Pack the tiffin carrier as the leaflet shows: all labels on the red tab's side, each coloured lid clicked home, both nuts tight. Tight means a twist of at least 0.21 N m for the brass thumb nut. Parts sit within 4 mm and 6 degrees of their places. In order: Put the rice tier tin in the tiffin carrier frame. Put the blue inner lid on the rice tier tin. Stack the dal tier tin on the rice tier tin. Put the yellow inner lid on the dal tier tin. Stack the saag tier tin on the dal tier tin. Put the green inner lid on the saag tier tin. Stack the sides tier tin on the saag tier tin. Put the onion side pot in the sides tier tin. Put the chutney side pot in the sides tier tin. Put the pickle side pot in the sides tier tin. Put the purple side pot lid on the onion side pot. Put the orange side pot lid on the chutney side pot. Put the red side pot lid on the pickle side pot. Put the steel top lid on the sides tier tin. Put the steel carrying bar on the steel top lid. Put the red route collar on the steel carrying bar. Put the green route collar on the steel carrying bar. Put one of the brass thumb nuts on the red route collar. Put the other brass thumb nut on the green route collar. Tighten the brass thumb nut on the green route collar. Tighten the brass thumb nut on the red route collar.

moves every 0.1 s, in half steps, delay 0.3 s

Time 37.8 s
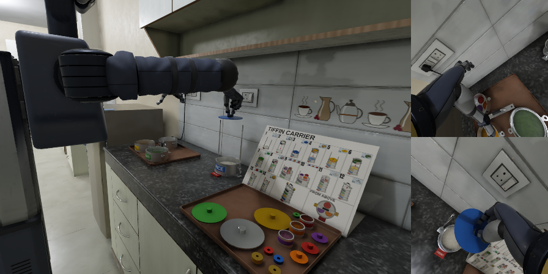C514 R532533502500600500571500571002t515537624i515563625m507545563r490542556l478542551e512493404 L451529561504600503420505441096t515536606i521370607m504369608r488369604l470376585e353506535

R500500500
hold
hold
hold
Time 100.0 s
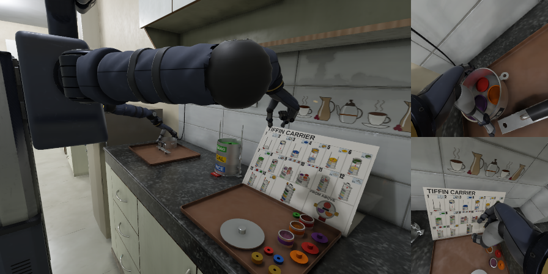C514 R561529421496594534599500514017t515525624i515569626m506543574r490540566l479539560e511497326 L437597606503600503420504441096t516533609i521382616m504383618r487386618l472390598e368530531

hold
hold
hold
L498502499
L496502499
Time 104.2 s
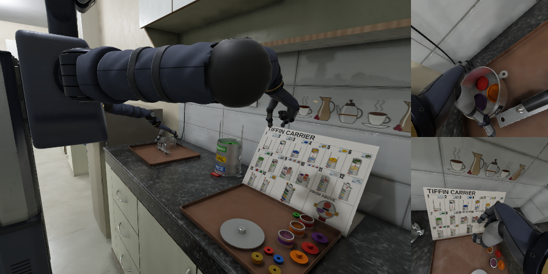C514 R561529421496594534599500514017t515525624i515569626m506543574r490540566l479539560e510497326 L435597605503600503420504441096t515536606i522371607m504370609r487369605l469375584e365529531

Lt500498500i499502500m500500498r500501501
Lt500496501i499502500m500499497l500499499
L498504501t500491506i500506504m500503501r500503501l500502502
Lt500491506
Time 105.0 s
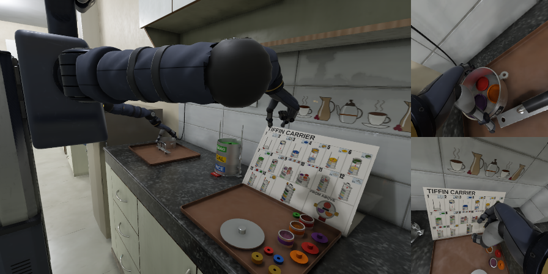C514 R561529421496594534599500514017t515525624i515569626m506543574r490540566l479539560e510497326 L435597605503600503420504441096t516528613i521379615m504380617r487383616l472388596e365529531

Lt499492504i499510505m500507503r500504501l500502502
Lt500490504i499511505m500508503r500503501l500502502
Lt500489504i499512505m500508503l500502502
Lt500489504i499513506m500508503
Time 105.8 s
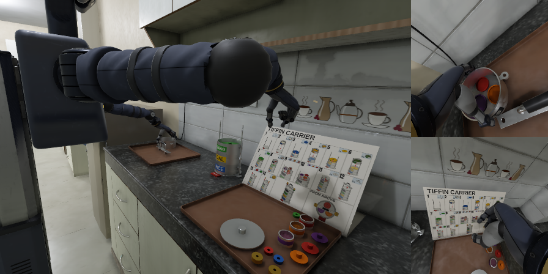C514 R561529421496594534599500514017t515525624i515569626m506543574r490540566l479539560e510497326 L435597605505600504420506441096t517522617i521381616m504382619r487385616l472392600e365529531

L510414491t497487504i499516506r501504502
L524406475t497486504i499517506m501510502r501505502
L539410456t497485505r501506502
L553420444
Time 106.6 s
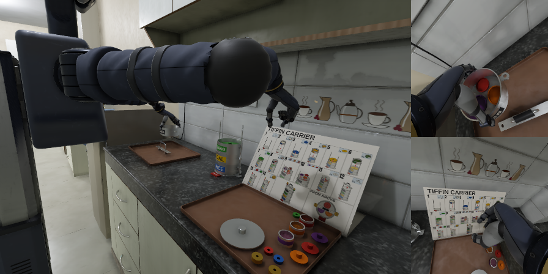C514 R561529421496594534599500514017t515525624i515569626m506543574r490540566l479539560e511497326 L445570595503600503420505441096t516522617i521382617m504383619r487386617l472392600e358520534

L566442432500498500500
L566444432
L567448429
L567450429t498482505i498519506r501507503
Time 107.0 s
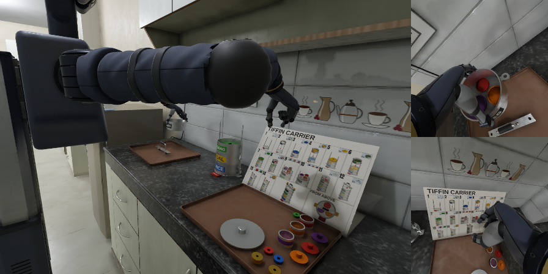C514 R561529421496594534599500514017t515525624i515569626m506543574r490540566l479539560e511497326 L458557581503600503420505440096t516522617i522383617m504383619r487386617l472392600e361516535

L567452427
L567452427e560484498
L569452427t498483505r501509503e567480496
L571456426499500498500e573480492
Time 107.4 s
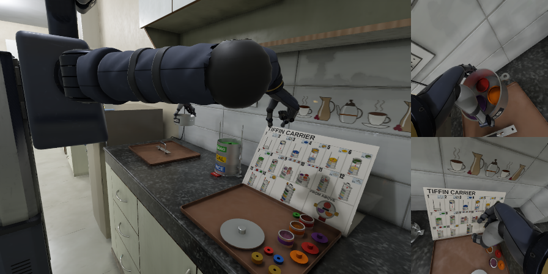C514 R561529421496594534599500514017t515525624i515569626m506543574r490540566l479539560e511497326 L472547566503600503420505440096t516522617i522383617m504383619r487386617l472392600e371514536

L571458426
L569458427
L569460427t496484505i498520507m501511503r501509503
L571462426
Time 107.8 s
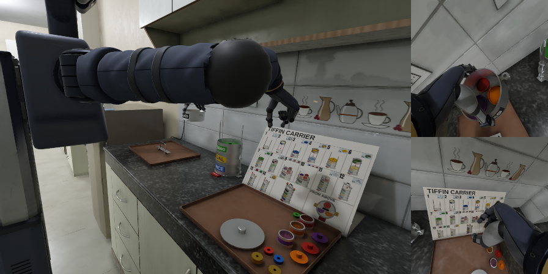C514 R561529421496594533599500514017t515525624i515569626m506543574r490540566l479539560e511497326 L487537550504600503421505440096t517522617i522383617m504383619r487387618l472392600e385511535

L572464424500498500500
L572466424
L571470422502500499500e575468458
L571474422502500499500
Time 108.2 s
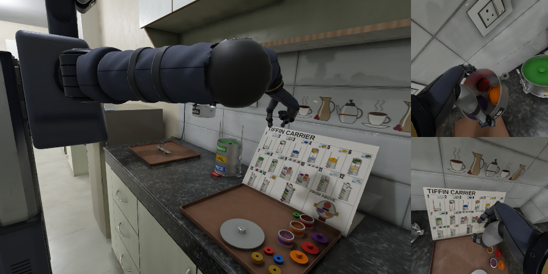C514 R561529421496594533599500514017t515525624i515569626m506543574r490540566l479539560e511497326 L502529535504600503421505439096t516522617i521383618m504383620r487387618l472392600e402507530

L572476424
L572484424
L570494424t496484505r501510503
L559514436
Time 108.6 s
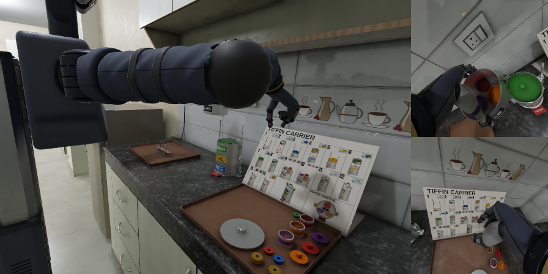C514 R561529421496594533599500514017t515525624i515569626m506543574r490540566l479539560e511497326 L517523518504600504421505439096t516522617i521383618m504383620r487387618l472392600e419501521

L545534452501498498500
L524556475
L508568492
L500558500e497528503
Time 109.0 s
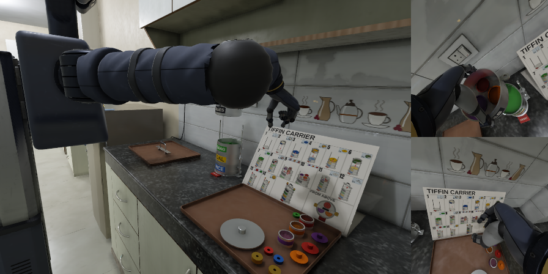C514 R561529421496594534599500514017t515525624i515569626m506543574r490540566l479539560e511497326 L531524503504600504421505439096t516522617i521383618m504383620r487387618l472392600e433499507

L498538501e497512505
L498518499e501508502
L499508498i498521506r502511504e500506500
hold
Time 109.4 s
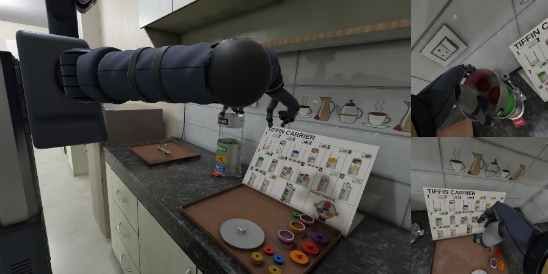C514 R561529421496594534599500514017t515525624i515569626m506543574r490540566l479539560e511497326 L534536501504600504422506438096t516522617i521383618m504383620r487387618l472392600e435505504

hold
Lr502512504
hold
hold
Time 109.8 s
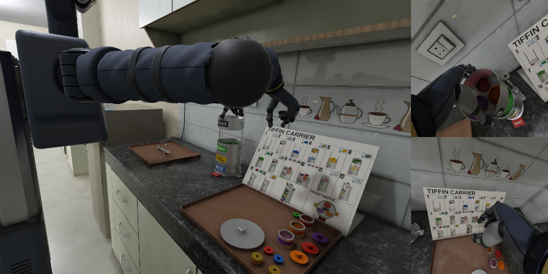C514 R561529421496594534599500514017t515525624i515569626m506543574r490540566l479539560e511497326 L534538501505600504422506438096t516523617i521383618m504384620r487387619l472392600e435506504

L499502502502502499500
L499506504
L499512502501502498500
L498514501
L498516501
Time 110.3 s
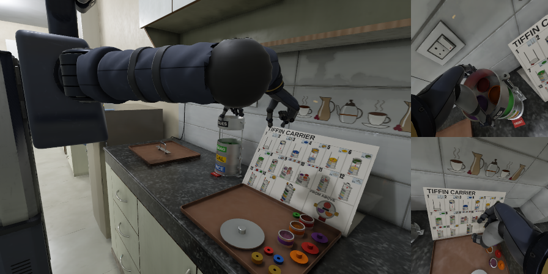C514 R561529421495594534599500514017t515525624i515569626m506543574r490540566l479539560e510497326 L534539501505600504421507439096t517523617i521383618m504384620r487388619l472392600e434506505

L500514500
L500508500
L499502498
hold
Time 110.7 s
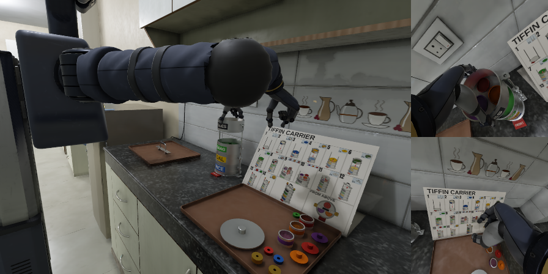C514 R561529421496594534599500514017t515525624i515569626m506543574r490540566l479539560e510497326 L534542502506600505421508439096t517523617i521383618m504384620r487388619l472392600e433508505

Lt494484505i498521507r502513504
L498500501
L500514500
L500530500
L500544500m502510502r502512503
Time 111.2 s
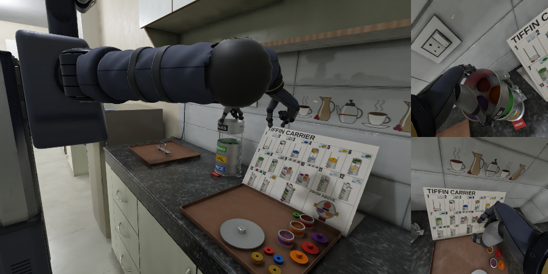C514 R561529421496594534599500514017t515525624i515569626m506543574r490540566l479539560e510497326 L534543502506600505421508439096t517523617i521383618m504384620r487388619l472392600e433509505

L500548500
L498540501
L500526500
L498518501i498522507m501510502r502513504
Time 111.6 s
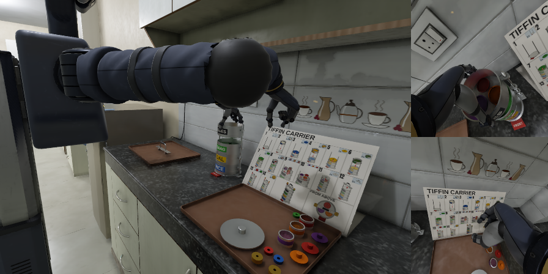C514 R561529421496594534599500514017t515525624i515569626m506543574r490540566l479539560e510497326 L534549502506600505421508439096t516523617i521383618m505384620r487388619l472392600e433512505

L498514501
L500508500
L500504500
hold
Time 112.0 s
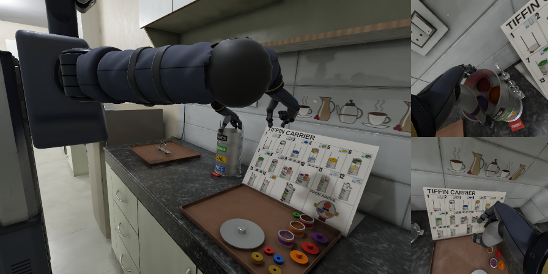C514 R561529421496594534599500514017t515525624i515569626m506543574r490540566l479539560e511497326 L534556502506600505421508439096t516523617i521383618m505384620r487388619l472392600e433516504

hold
R499514490t500492500i499508500 Lt499491504i499511504m501505501r501506502
R500532477t500489500i499511500 L500502500t501500500i500500501m501500500r500500501
R501554460i500509500 L500500500t501501499i500499499m500498499r500499499l500499499
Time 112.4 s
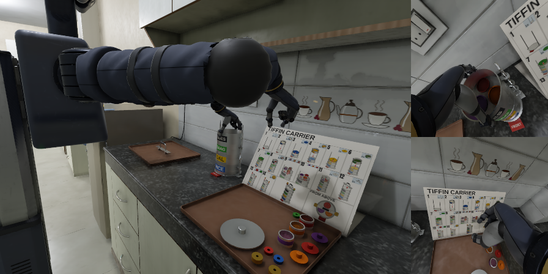C514 R561529421496594534599500514017t515525624i515569626m506543574r490540566l479539560e511497326 L534556502506600505421508439096t516523617i521383618m505384620r487388619l472392600e433516504

R500572448 Lt505503498i500498498m500498498r500498498l500497498
R499586438 Lt503504497i500498497m500497497r500497497l500495496
R498592434 L500496500t497507495i499494494m500493493r501491493l500490491
R500592434 L500482500t494511489i499489490m500489490r501488490l498488488
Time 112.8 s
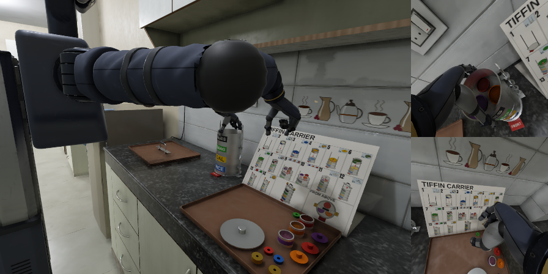C514 R561537415496594533599500514032t515515624i515579626m506543574r490540566l479539560e508498322 L534556502506600505421508439096t518524617i522380617m505381619r487385618l472391599e433516504

R500592434 L499466502t494508491i499492493m499491492r501491492e504478505
R499592432500502500500 L488448510t498504495r500492493e496472516
R498592432 L474440518l499496495e480470531
R498590432 L450444535501500498500t501500501
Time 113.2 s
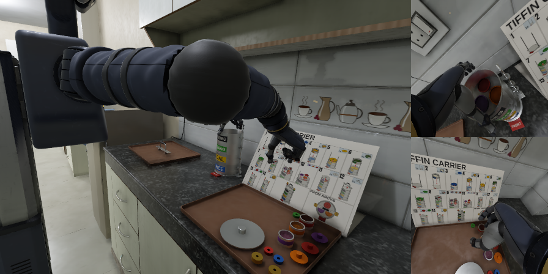C514 R561557401495594534599500514033t515514624i515580626m506543574r490540566l479539560e500501312 L534554502506600505421508439096t516535608i521372608m505372610r488375610l471381590e433516504

R496590435 L425458552l499497496
R497586438 L412468562501502498500
R497578445 L408474565
R499558459 L406478566
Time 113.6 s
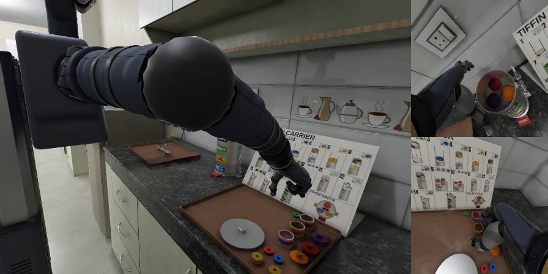C514 R561576386496594534599500513033t515514624i515580626m506543574r490540566l479539560e495502306 L526543507507600506421509439096t515537606i521370607m504369608r487369605l470377586e428510511

R501538473 L406480564502500499500e405496554
R501518487 L406482564e400492549
R499506496 L406484566499500498500
R498500501 L406486566499500498500
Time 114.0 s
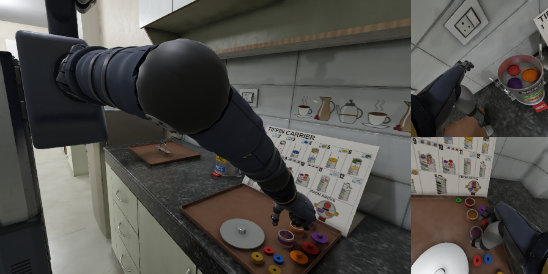C514 R560591376495594534599500513033t515514624i515580626m506543574r490540566l479539560e494502305 L507537521509599507421511440096t515537606i521370607m504369608r487369605l470376585e410511525

L406486566
L406486566502502499500
L406488566
L406488566501500498500e397486504
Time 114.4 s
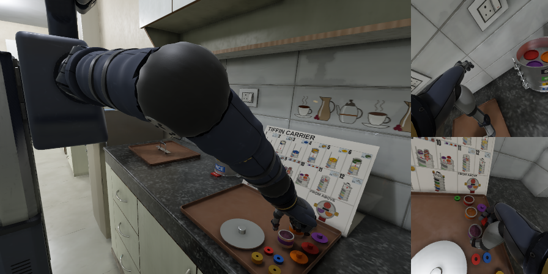C514 R560593375496594534599500513033t515514624i515580626m506543574r490540566l479539560e494503305 L487534535511599508421513440096t515537606i521370607m504369608r487369605l470376585e389510534

R500500500 L408488565501500498500e398482498
L412490562501500498500
L420492556
L439494542501500498500
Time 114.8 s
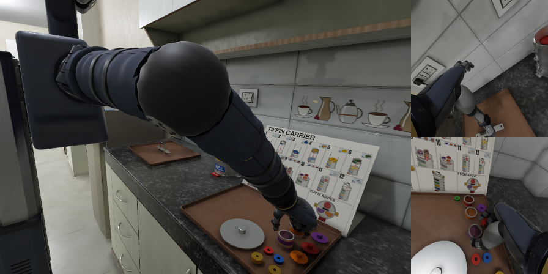C514 R560593375496594534599500513033t515514624i515580626m506543574r490540566l479539560e494503305 L468531549512599509421516441096t515537606i521370607m504369608r487369605l470376585e367509537

L462496527
L483498513
L495500504
hold
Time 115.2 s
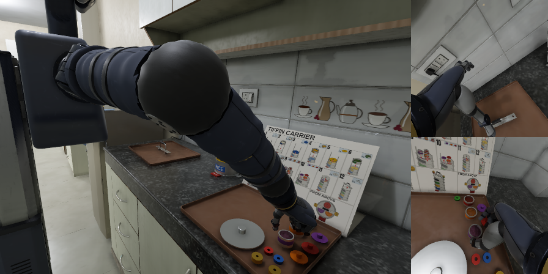C514 R560593375496594534599500513033t515514624i515580626m506543574r490540566l479539560e494503306 L452529560514598510421517441096t515537606i521370607m504369608r487369605l470376584e349506535

hold
R502516499
R502530501
R502534501
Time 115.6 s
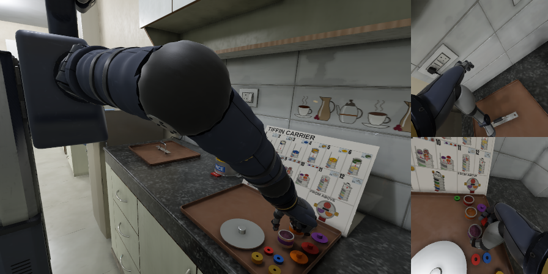C514 R560593375496594534599500513033t515514624i515580626m506543574r490540566l479539560e494503305 L451529561514598510421517441096t515537606i521370607m504369608r487369605l470376584e347506534

R502528501
R501518498
R499506498
hold
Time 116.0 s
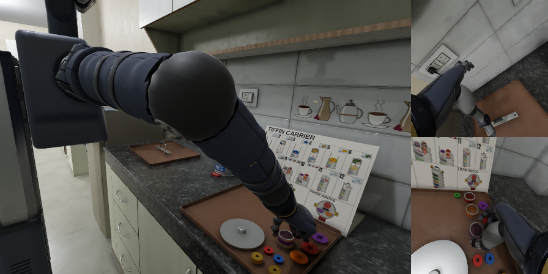C514 R561599375495594534599500513033t515514624i515580626m506543574r490540566l479539560e496505307 L451529561514598510421517441096t515537606i521370607m504369608r487369605l470376584e347506534

hold
hold
R500502500t500506500i500495499
R498502501
R498502501t500506500i500495500
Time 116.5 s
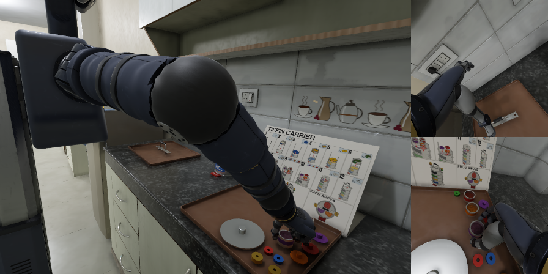C514 R561600375496594534599500513033t515514624i515580626m506543574r490540566l479539560e497506308 L451529561514598510421517441096t515537606i521370607m504369608r487369605l470376584e347506534

Rt500504500i500496500
Rt500499500
Rt500501500i500498500
Rt501506499i501494499m500500498r500501498l500500498
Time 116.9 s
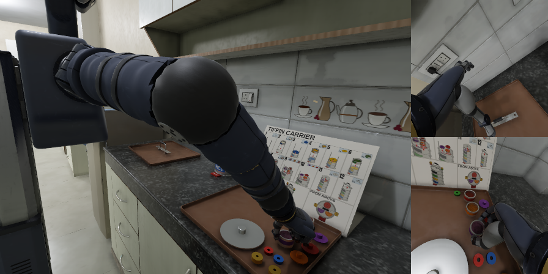C514 R561601375496594533599500513025t515520624i515575625m506543574r490540566l479539560e497506308 L451529561514598510421517441096t515537606i521370607m504369608r487369605l470376584e347506534

Rt501509499i501493499m500500497r500500497
Rt501510499i501492499m500500497r500500497l501500497
Rm500500497r500500497
Rm500500497r500500497l501501498
Rm500500497r500500497l500500498
Rm500500497r500500497l500500498
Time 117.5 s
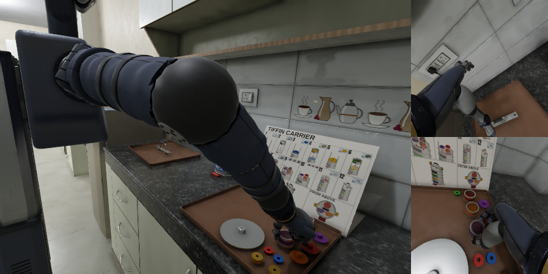C514 R561601375496594533599500513023t515521624i515573625m506543571r490540563l479539557e497506308 L451529561514598510421517441096t515537606i521370607m504369608r487369605l470376584e347506534

hold
R500498500m500500497r500501497l500501498
R500484500
R499466502m500500497l500501498
R494446510500494500500
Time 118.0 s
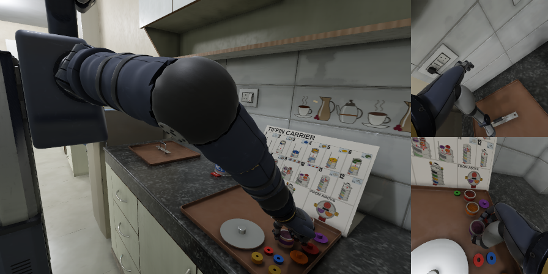C514 R561601375496594534599500513023t515521624i515574625m506543567r490540559l479540554e497506308 L451529561514598510421517441096t515537606i521370607m504369608r487369605l470376584e347506534

R488434522500488500500i500491499m500501498r500501499l500501498
R473432545500482500500
R463436567500478500500
R458442578500476500500m500501500r499502499
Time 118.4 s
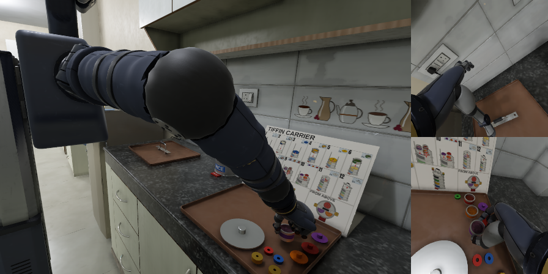C514 R560594376495594533599500515023t515521624i515574625m506543564r490541557l478541552e495503306 L451529561514598510421517441096t515537606i521370607m504369608r487369605l470376584e347506534

R457444585501478502500
R458448587501480502500
R458450589500480500500
R459454591500480500500e533502534 Le501500502
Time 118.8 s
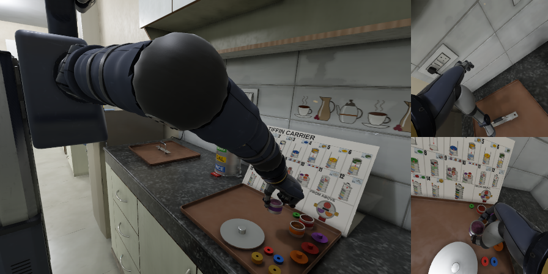C514 R553580388491594532596499529023t515521624i514573626m506545563r490542556l478542551e494501305 L451529560514598510421517441096t515537606i521370607m504369608r487369605l470376584e347506534

R461454592500480500500
R466452593502480499500
R466456593500482500500
R469456596500482500500
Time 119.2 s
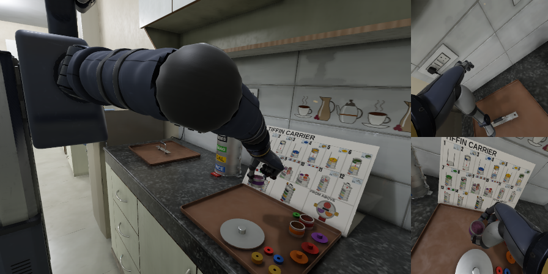C514 R544570407486594530590500543024t515521624i514573626m506545563r490543555l478542551e499503310 L451529560514598510421517441096t515537606i521370607m504369608r487369605l470376584e347506534

R469456598500480500500t500508498i502491498e545496570
R471458597501480502500e542494575
R476460598502482499500e539490578
R478462598502482499500e535492586 Le500498500
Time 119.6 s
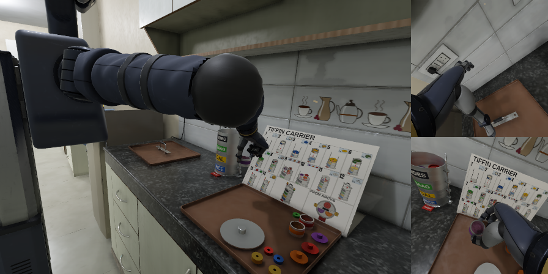C514 R537560427482594528584500555024t515521624i514573626m506545563r490543555l478542551e508503322 L451529560514598510421517441096t515537606i521370607m504369608r487369605l470376584e347506534

R478462600500482500500e531490587
R481462601500480500500
R483464602500480500500
R486466604500480500500
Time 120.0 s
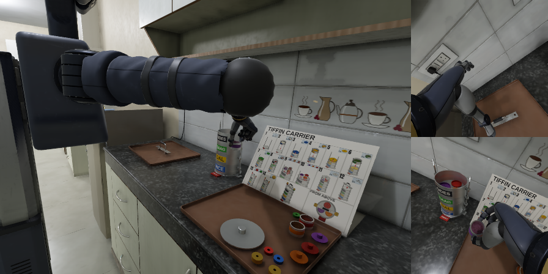C514 R531552448478594525575500566024t515520624i516573625m506545563r490543555l478542551e516502339 L451529561514598510421517441096t515537606i521370607m504369608r487369605l470376584e347506534

R488470603502480499500
R490472605502480499500
R492476606502480499500e495492607
R496482605501478498500
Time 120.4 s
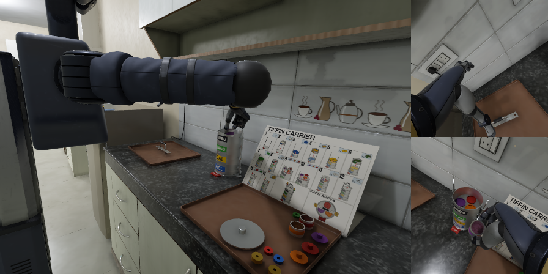C514 R528544470474594521564501577024t515520624i516573625m506545563r490543555l478542551e521500360 L451529561514598510421517441096t515537606i521370607m504369608r487369605l470376584e347506534

R499490600501476498500
R498512582500478500500
R500530558502480499500
R502556529502488499500
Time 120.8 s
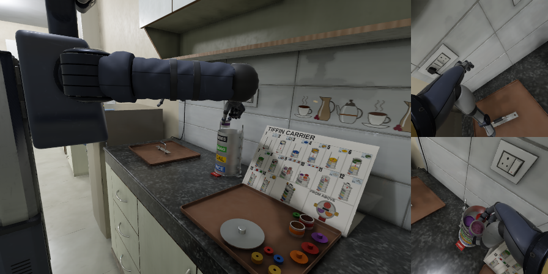C514 R526539492471594517551500586024t515520624i516573625m506545563r490543555l478542551e519498383 L451529561514598510421517441096t515537606i521370607m504369608r487369605l470376584e347505534

R504568507
R503560497
R499540498
R500520500
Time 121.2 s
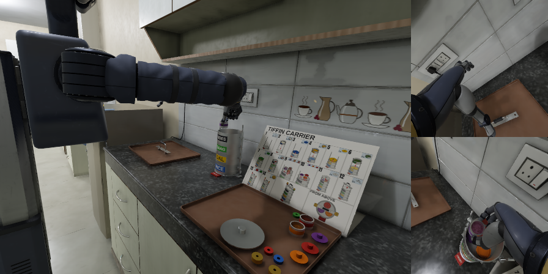C514 R525545506469594513538500592024t515520624i516573625m506545563r490543555l478542551e514504399 L451529561514598510421517441096t515537606i521370607m504369608r487369605l470376584e347505534

R500508500
hold
R499500498
hold
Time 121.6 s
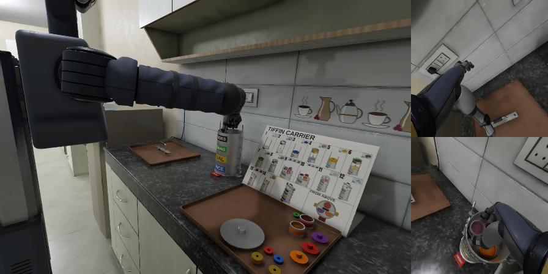C514 R526555505469594513538500592024t515520624i516573625m506545563r490543555l478542551e514509399 L451529561514598510421517441096t515537606i521370607m504369608r487369605l470376584e347505534

hold
hold
R502504501
R504508501
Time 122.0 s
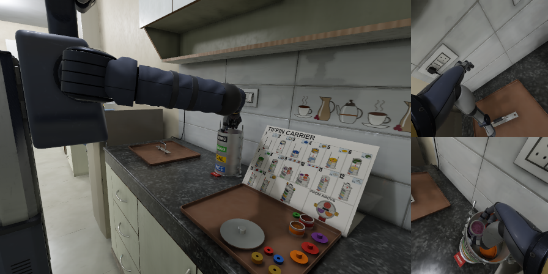C514 R526555505469594514538499592024t515520624i516573625m506545563r490543555l478542551e514509398 L451529561514598510421517441096t515537606i521370607m504369608r487369605l470376584e347505534

R502514499e501498502
R500516500e501498502
R500514500e499506504 L500498500
R498512501
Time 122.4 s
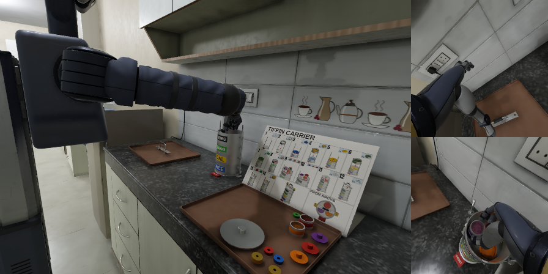C514 R526556506469594514538499592024t515520624i516573625m506545563r490543555l478542551e513510399 L451529561514598510421517441096t515537606i521370607m504369608r487369605l470376584e347505534

R499508498
hold
hold
hold
